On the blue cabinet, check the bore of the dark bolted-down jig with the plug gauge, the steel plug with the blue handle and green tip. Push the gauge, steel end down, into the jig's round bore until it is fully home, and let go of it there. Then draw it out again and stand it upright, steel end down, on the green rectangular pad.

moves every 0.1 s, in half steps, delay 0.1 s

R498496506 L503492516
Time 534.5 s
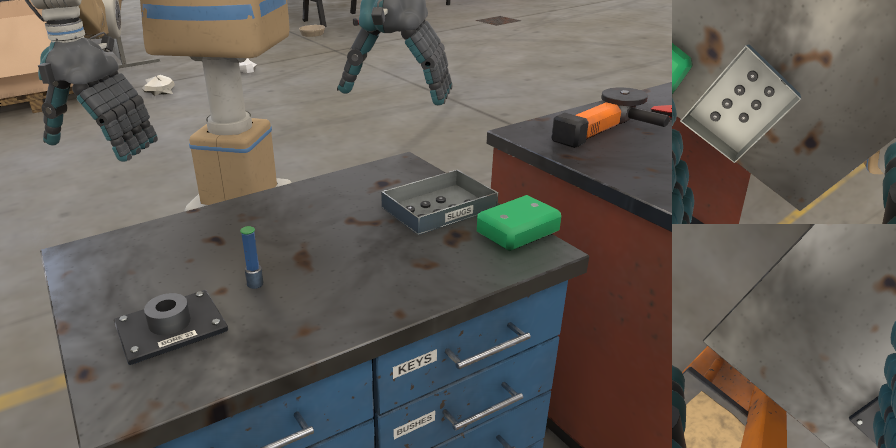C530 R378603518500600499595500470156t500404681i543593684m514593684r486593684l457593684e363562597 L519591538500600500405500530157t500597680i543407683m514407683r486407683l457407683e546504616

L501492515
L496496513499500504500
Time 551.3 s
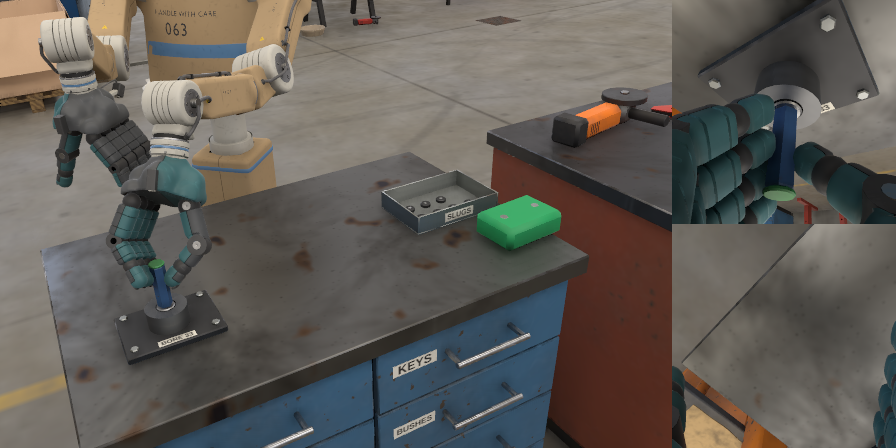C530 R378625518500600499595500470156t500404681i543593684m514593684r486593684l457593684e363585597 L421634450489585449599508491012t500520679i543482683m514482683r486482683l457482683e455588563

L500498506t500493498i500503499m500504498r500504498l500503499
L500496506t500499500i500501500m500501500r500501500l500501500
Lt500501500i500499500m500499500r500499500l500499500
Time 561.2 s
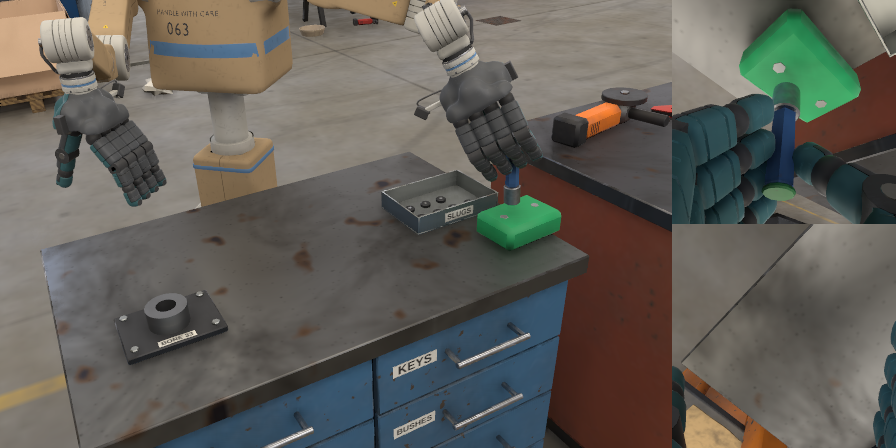C530 R378625518500600499595500470156t500404681i543593684m514593684r486593684l457593684e363585597 L571619510547587485520506598012t500520679i543482683m514482683r486482683l457482683e544571604

L534502520500492500500i500506498m500508497r500508497l500506498
L515498513498496499500
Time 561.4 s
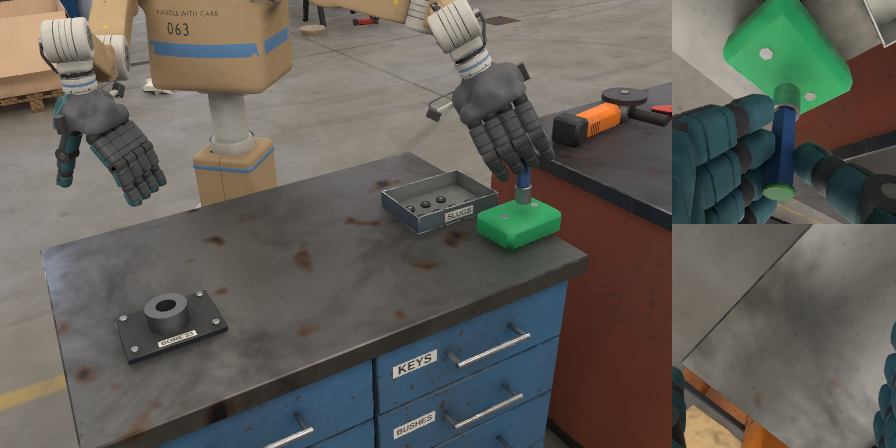C530 R378625518500600499595500470156t500404681i543593684m514593684r486593684l457593684e363585597 L577620512547587488515506599012t500520679i543482683m514482683r486482683l457482683e545570605

hold
hold
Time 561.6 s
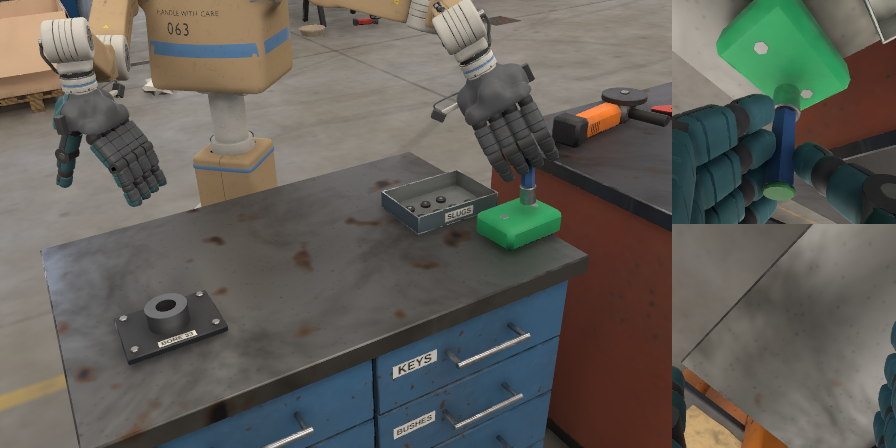C530 R378625518500600499595500470156t500404681i543593684m514593684r486593684l457593684e363585597 L578621513547587487515506599012t500520679i543482683m514482683r486482683l457482683e545569605

hold
L499496504501498504500
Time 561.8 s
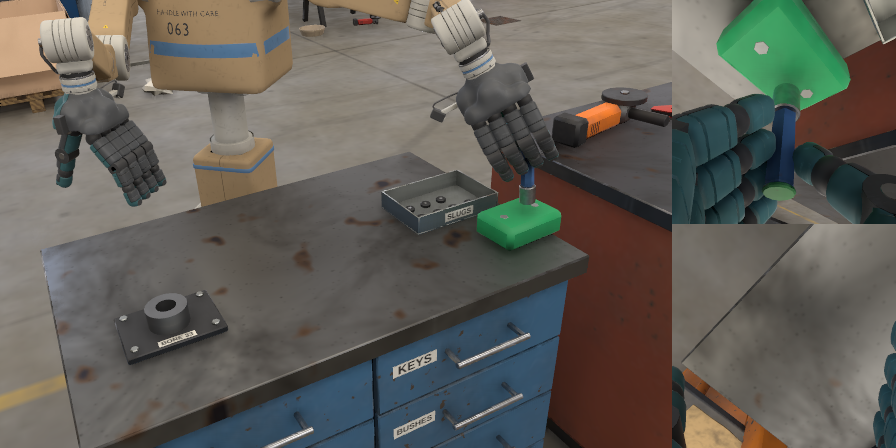C530 R378625518500600499595500470156t500404681i543593684m514593684r486593684l457593684e363585597 L577620513548587487515506599012t500520679i543482683m514482683r486482683l457483683e545569605

L497502503501496511500
L497508503500496513500
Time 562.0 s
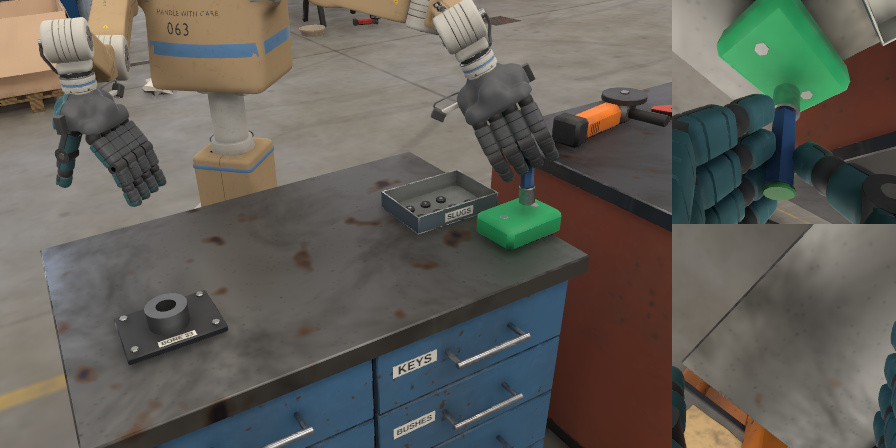C530 R378625518500600499595500470156t500404681i543593684m514593684r486593684l457593684e363585597 L577621512544589489513506599012t500520679i543482683m514482683r486482683l457483683e544570604

L498510506501498511500
L498510506
